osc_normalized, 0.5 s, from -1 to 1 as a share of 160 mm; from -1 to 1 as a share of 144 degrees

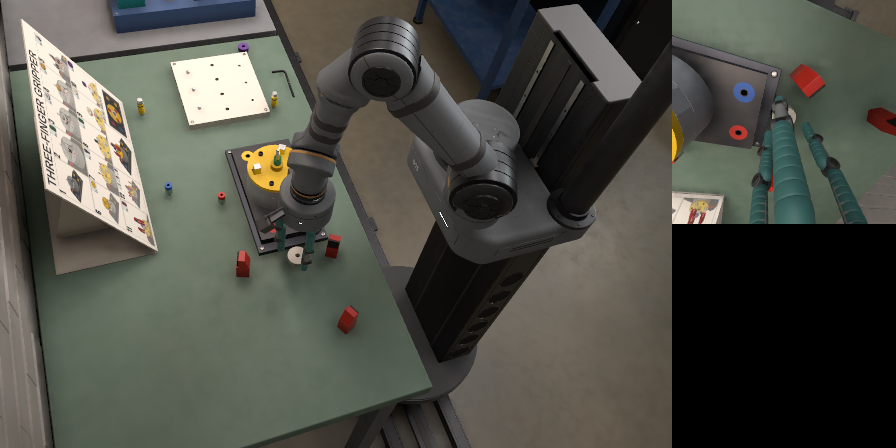R 390 3 34, 0 0 -100, -85 52 0, 58. Base. Camera 679 626 1138, -28 -49 -82, -93 33 12

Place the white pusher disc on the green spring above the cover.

[0.005, -0.006, -0.040, 0.000, 0.000, 0.000, 0.27, 0.000, 0.000, 0.000]
